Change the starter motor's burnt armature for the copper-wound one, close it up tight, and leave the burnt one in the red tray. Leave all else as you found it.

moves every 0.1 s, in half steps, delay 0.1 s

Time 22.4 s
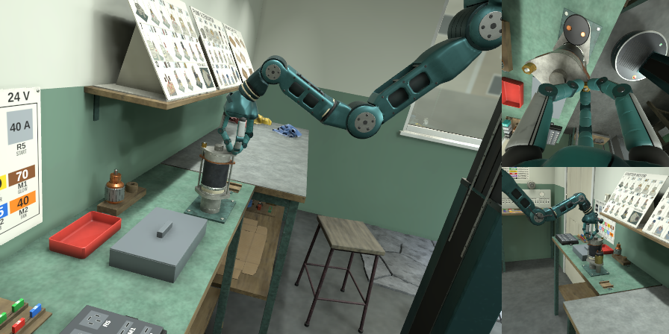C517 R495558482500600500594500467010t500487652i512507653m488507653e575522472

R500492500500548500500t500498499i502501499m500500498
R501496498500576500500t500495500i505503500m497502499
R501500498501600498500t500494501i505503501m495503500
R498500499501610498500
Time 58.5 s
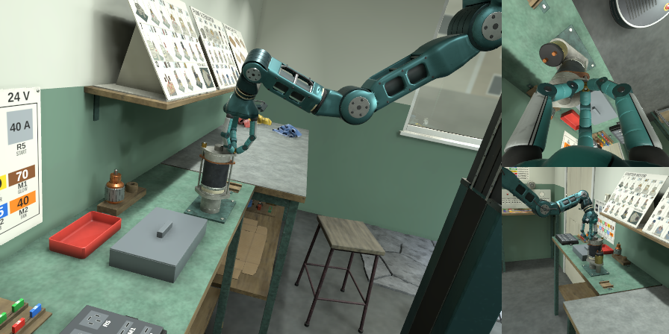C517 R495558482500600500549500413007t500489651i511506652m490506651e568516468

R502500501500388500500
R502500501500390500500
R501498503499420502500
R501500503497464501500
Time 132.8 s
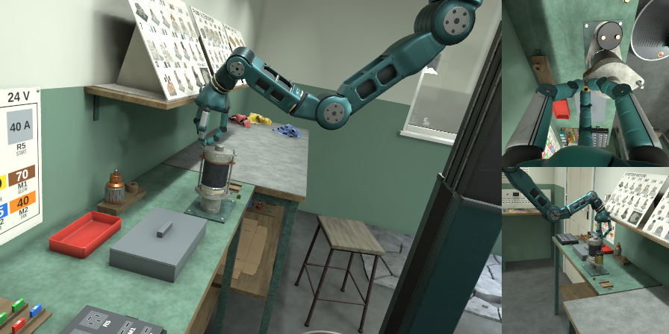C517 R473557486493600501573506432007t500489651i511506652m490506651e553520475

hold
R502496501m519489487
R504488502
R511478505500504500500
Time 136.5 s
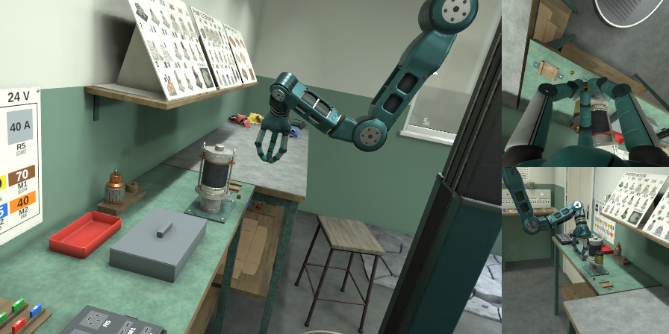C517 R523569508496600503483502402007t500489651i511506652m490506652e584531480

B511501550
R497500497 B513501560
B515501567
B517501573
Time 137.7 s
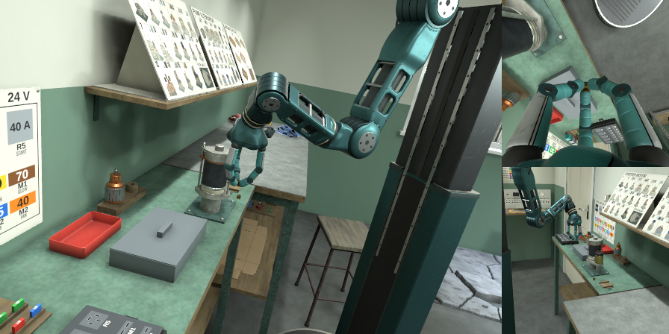C517 R501569444495600500539502408007t500489651i511506652m490506652e568531454

R501500503 B506500527
B504500514
R500500504
Ri480487486m520490487
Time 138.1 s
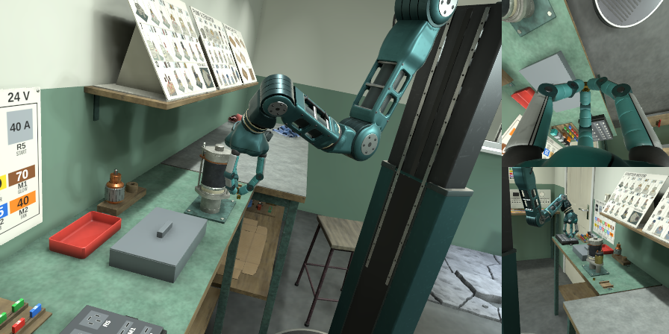C517 R500569434495600500547502412007t500489651i511506652m490506652e567531449

Ri480487486m520490487
Ri480487486m520490487
Ri480487486m520490487
Ri480487486m520490487
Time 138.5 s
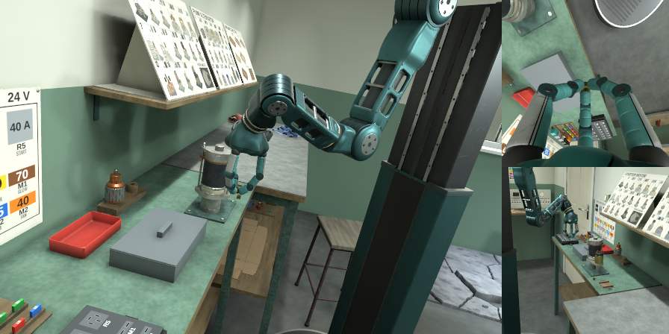C517 R500569434495600500547502412007t500489651i511506652m490506652e567531449

Ri480487486m520490487
Ri480487486m520490487
Ri480487486m520490487
Ri480487486m520490487
R499502502500504500500i480487486m520490487
R498506506500512500500t501514492i480487486m520490487
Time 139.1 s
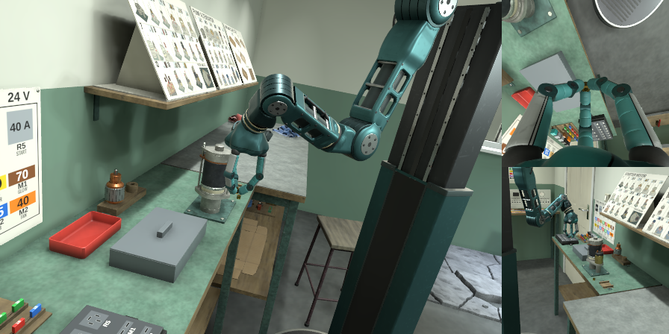C517 R500569434495600500546502411007t500489651i511506652m490506652e566531449

R496514515500524500500t501514492i480487486m520490487
R490524528500538500500t501514492i480487486m520490487
R485538539500548500500t501514492i480487486m520490487
R483548545500552500500t501514492i480487486m520490487
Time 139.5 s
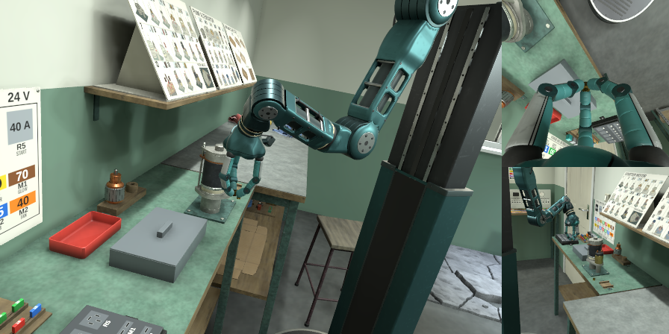C517 R499573438495600501527502404007t500489651i511506652m490506652e565531449

R482554547500552500500t501514492i480487486m520490487
R482558547500554500500t501517491i477485484m522488485
R485558546502554501500t501519489i475484481m525487482
R487554545502554501500t501521487i472482478m527486479
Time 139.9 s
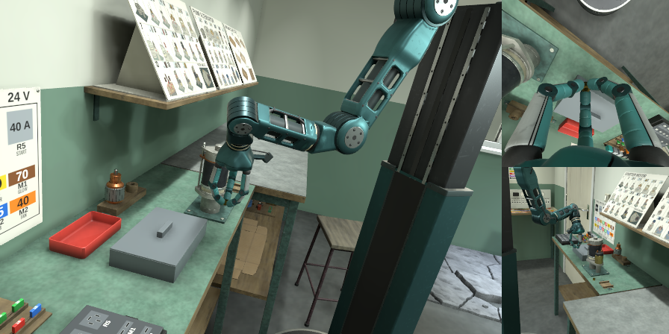C517 R495587450496600503482502402007t500489651i511506652m490506651e557528451

R490550539500554500500t501521487i473482478m527486479
R492546529500554500500t501521487i473482478m527486479
R492542514500554500500t501521488i473482479m527486480
R496540500500552500500t501520488i473482479m527486480
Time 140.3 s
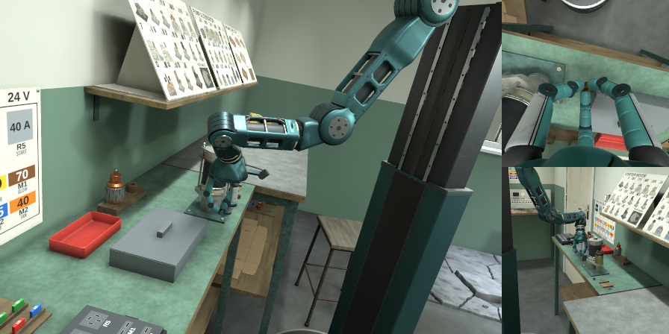C517 R493596456498600504449502414007t500489651i511506652m490506651e550525453

R500538489498550499500t501520488i473482479m527486480
R502536479496546498500i473482479m527486480
R501532478494536499500t501521488i473482479m527486480
R500530485494522499500t501521488i473482479m527486480
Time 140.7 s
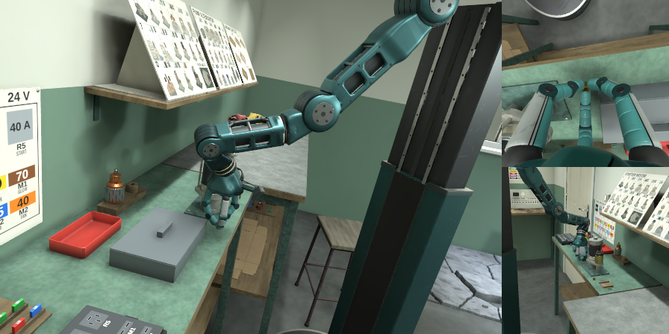C517 R493605453499600502421501439006t500489651i511506652m490506651e537517452

R501524492496510498500t501520488i473482479m527486480
R502514496t501520487i473482478m527486479
R501506498498500499500t501518489i475484481m524487482
R500504500t501514492i481487487m519490487
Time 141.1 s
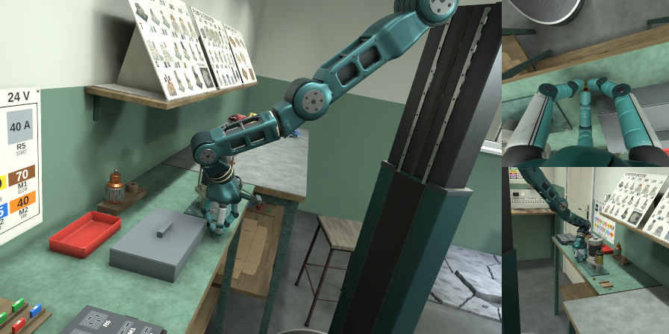C517 R493608451500600501418501443006t500489651i511506652m490506651e532513451

Rt501516491i478485485m522489485
Rt501519489i476484482m525487482
Rt501521487i473483479m527486479
R500502500t500511494i486490491m515492491
R500500500t500499500i500500501m500500501
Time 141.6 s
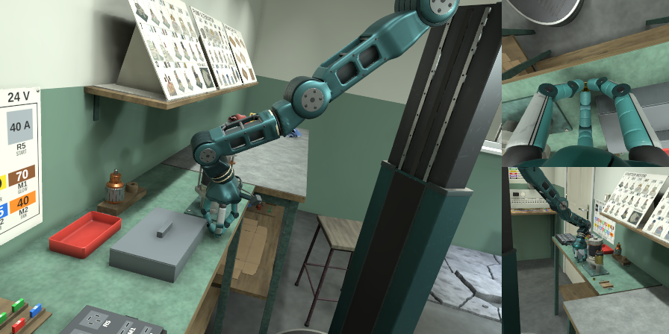C517 R493608451500600500418500443007t500489651i510506652m490506651e531512451

Ri501500500m499500500
Rt500499500i501501500m499501500
Rt500498499i502501499m499501499
Rt500498500i502501500m498501500
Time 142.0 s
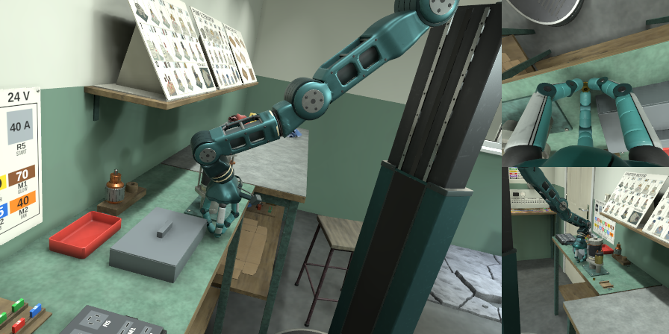C517 R493608451500600500418500443011t500487652i512507652m488507652e532513451

R500498500t500490500i509505500m492505500
R502494501t500487501i515508500m485508500
R498482504500496500500i512507500m489507500
R494468508500490500500t500494500i506503500m494503500
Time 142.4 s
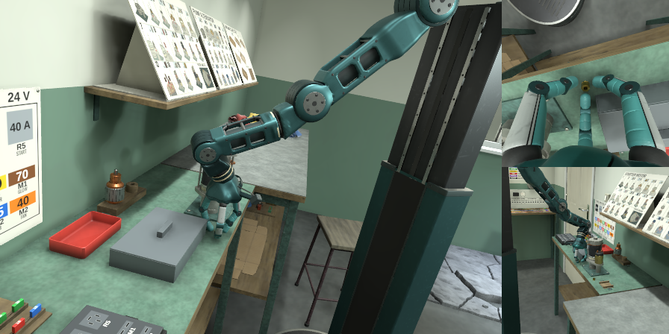C517 R493607451500600500418500442033t500476652i522512652m479512652e533514451

R489456515498478499500m499501501
R482450521498466499500t500499500
R474446515496454500500
R469446502493448501500
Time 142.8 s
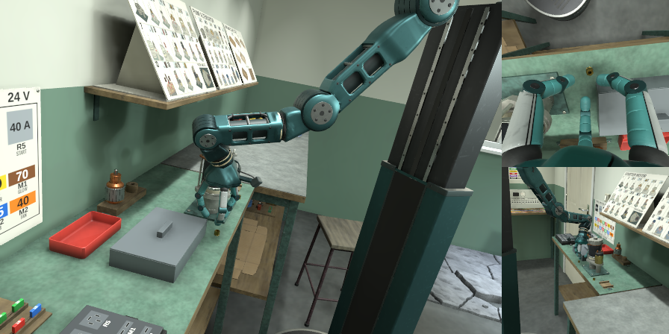C517 R490596455501600498435499424040t500472652i525514652m475514653e540520453

R464442489494446504500
R457436479496446505500
R453430482498446504500
R455424494501446503500
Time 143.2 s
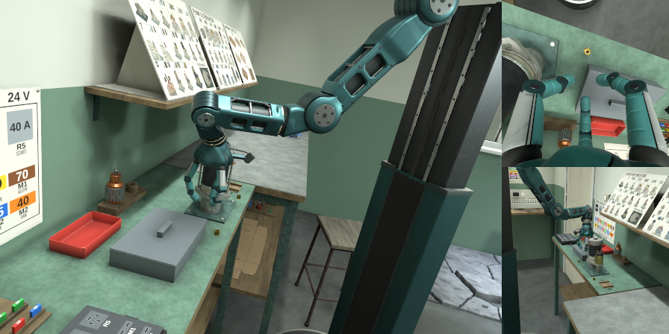C517 R481582452500600494470495405040t500472652i525514652m475514653e540519452

R461422509501446503500
R471422527501446503500
R486422544501450503500
R500422556501454503500
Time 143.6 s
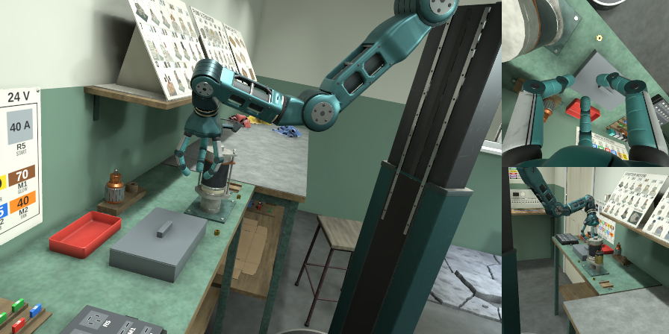C517 R474568455500600495504495400040t500472652i525514652m475514653e539519452

R511426566501458503500
R521436572502460501500
R530454578504460500500
R536476579506458501500
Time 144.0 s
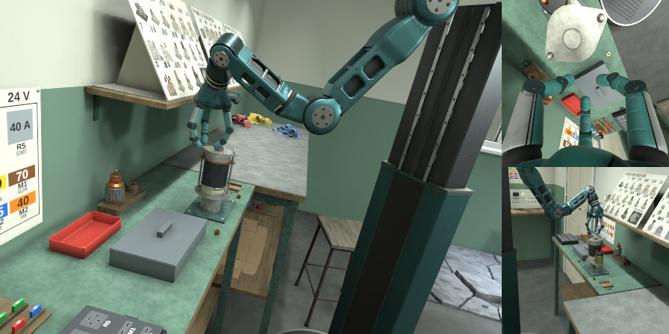C517 R477553470500600496535496406040t500472652i525514652m475514653e542522458

R534494569506462501500
R525506548504472500500
R514508528503484499500
hold
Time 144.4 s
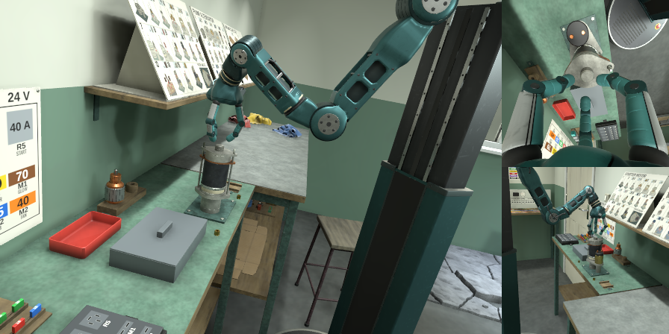C517 R484552483500600500557500418040t500472652i525514652m475514653e551526464

hold
hold
hold
R502506501
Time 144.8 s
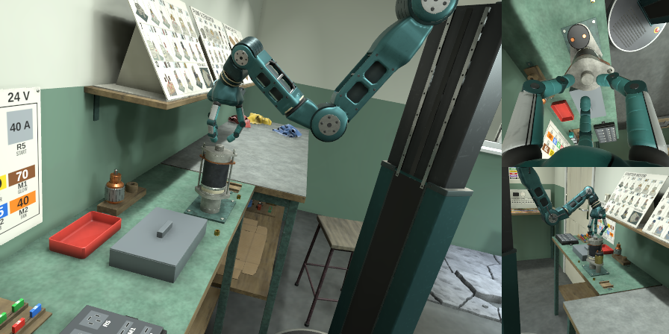C517 R484552483500600500557500418040t500472652i525514652m475514653e551526465

R502514501
R504526500
R504532500
R503526499
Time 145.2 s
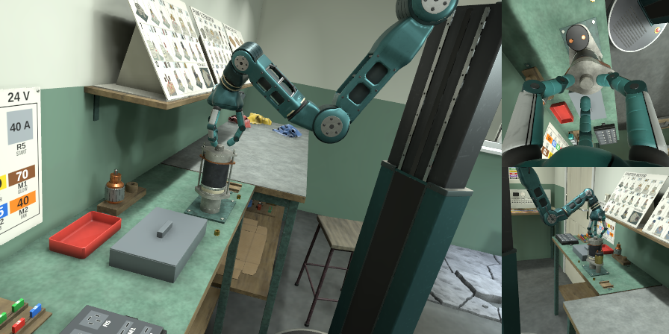C517 R484557484501600500557500418040t500472652i525514652m475514653e553528464

R503518499501498503500
hold
R500502500500500500500
hold
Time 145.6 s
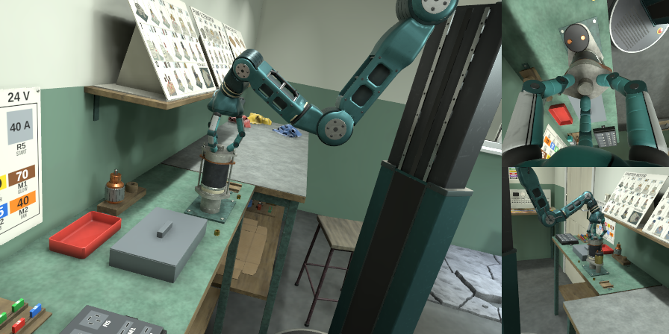C517 R485559483499600500558501418040t500472652i525514652m476514652e555528464

hold
Rt500503500i499499501m502499500
Rt500505500i497498501m504498500
hold
Rt500505500i496497500m504498500
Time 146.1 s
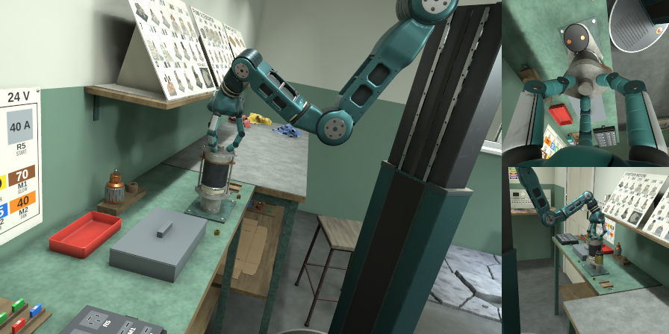C517 R485559483500600500558500418037t500474652i524514653m477513652e555528464

Rt500505500i495497500m504498500
Rt500505500i499500500m504498500
Rt500505500i501501500m504498500
Rt500499500m504498500
